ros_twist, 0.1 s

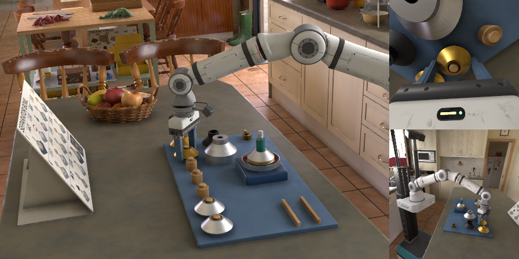R 789 3 934, 0 0 -100, 32 95 0, 74. Base. Camera 490 1556 1646, 16 -91 -38, -99 -15 -5

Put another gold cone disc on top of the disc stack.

twist: {linear: {x: -0.019, y: 0.005, z: 0.124}, angular: {x: 0.00, y: 0.00, z: 0.00}}
gripper: {position: 0.064}
cmd_vel: {linear: {x: 0.000, y: 0.000}, angular: {z: 0.00}}
